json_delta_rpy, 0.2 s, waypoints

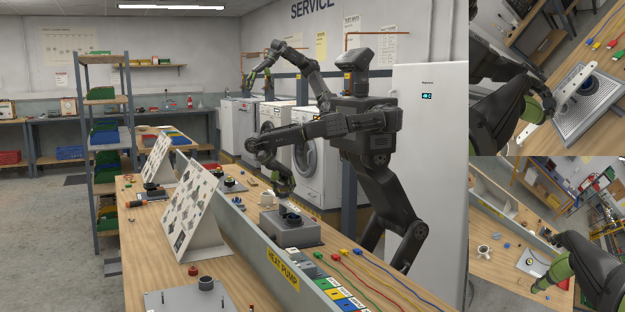R 381 -313 535, 0 0 -100, 100 0 0, 96, tips 15 -12 123, 21 106 124, 4 106 125, -13 107 122, -28 104 102. L 501 200 150, 1 -1 -100, 96 -27 1, 23, tips 14 -29 124, 24 -67 125, 7 -67 125, -10 -43 56, -22 -42 51. Base. Camera 1106 1557 600, -29 -94 -20, -95 30 -3

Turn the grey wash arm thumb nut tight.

{"right": {"position": {"x": -0.6, "y": 0.1, "z": 0.1}}, "left": {"position": {"x": -0.7, "y": 0.4, "z": 1.2}, "rotation": {"roll": 0.5, "pitch": 0.3, "yaw": -12.5}, "grip": 0.08, "thumb": {"thumb_x": 0.7, "thumb_y": -20.7, "thumb_z": -6.3}, "index": {"index_x": -1.3, "index_y": 9.0, "index_z": -2.3}, "middle": {"middle_x": -0.4, "middle_y": 9.4, "middle_z": -3.2}, "ring": {"ring_x": -0.2, "ring_y": -0.3, "ring_z": -0.2}, "little": {"little_x": 0.4, "little_y": 0.0, "little_z": -0.1}}}
